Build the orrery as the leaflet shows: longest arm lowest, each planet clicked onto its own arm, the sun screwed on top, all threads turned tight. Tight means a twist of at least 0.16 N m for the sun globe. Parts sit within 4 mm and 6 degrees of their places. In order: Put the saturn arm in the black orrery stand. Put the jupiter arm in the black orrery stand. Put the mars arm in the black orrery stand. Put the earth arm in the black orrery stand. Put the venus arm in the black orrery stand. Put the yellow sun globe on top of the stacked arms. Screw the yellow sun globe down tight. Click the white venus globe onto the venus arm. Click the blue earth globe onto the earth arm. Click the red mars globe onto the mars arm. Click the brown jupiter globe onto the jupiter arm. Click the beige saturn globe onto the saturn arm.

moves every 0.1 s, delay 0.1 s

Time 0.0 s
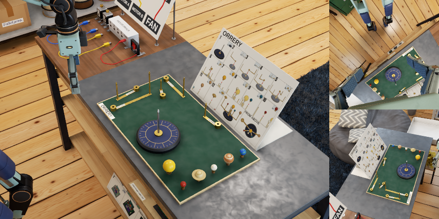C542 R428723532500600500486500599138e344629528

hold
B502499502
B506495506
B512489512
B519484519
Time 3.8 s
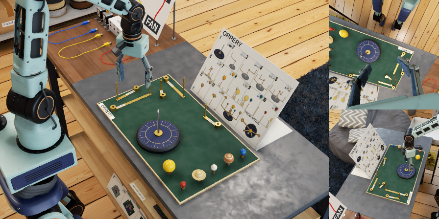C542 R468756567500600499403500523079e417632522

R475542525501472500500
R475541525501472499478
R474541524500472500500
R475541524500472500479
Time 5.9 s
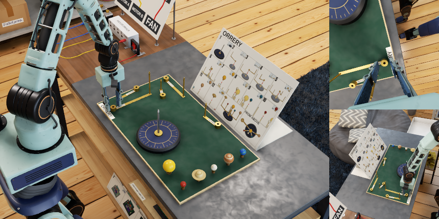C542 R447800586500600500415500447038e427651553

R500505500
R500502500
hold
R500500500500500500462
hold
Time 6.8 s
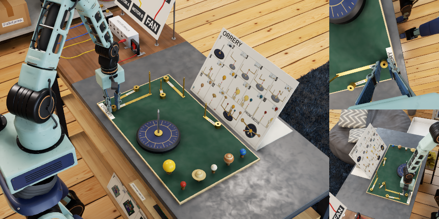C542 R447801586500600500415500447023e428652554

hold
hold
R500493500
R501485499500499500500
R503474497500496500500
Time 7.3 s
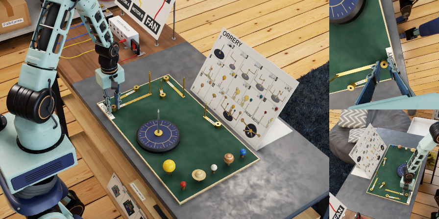C542 R447798586500600500416500446025e427650551

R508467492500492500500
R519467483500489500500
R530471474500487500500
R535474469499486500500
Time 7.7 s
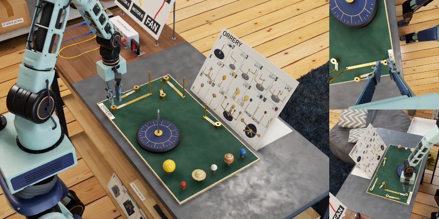C542 R453785581500600501423501436010e428641538

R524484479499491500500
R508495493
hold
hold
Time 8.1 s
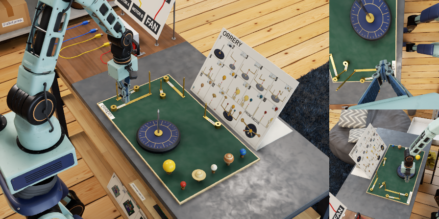C542 R461780574500600500430500428000e429639533

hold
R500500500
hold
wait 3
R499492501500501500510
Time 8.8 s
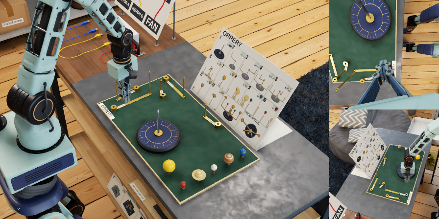C542 R461780574500600500430500428000e429639533

R496487504500504500521
R487500513500508500500
R478518521500511500531
R473529526500512500500
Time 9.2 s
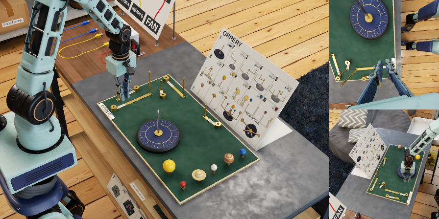C542 R456781579500600500423500436032e427640536

R474530525500511500506
R482527517501507500500
R492520509501503500500
R497511502
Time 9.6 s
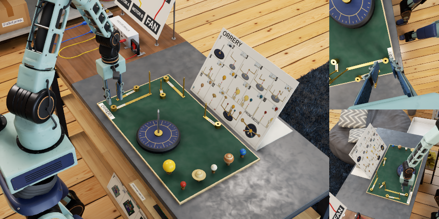C542 R448792586500600500416500445038e426646547

hold
hold
hold
hold
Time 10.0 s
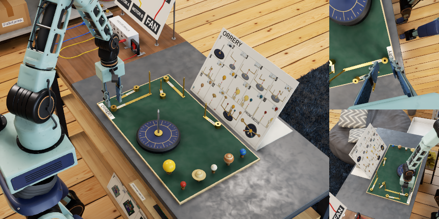C542 R448793586500600500416500445038e427647548

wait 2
R500505499
R500511499
R499514499
R499513499
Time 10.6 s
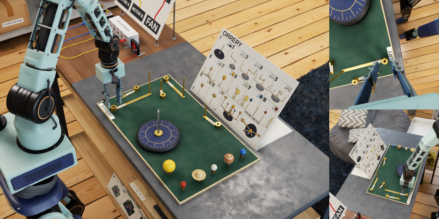C542 R448797586500600500416500445038e428649550

R500512499
R500510500
R500506500
hold
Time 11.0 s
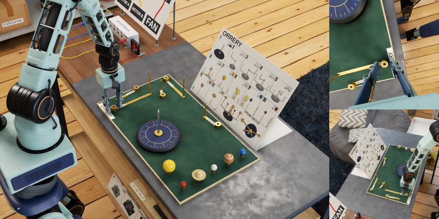C542 R448801586500600500416500445038e429652553

hold
R500500500500500500462
hold
hold
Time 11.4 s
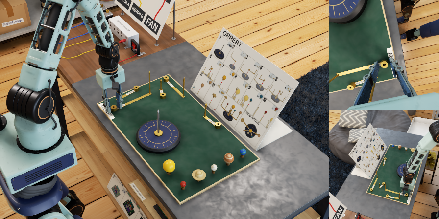C542 R448801586500600500416500445031e429652553

hold
hold
hold
hold
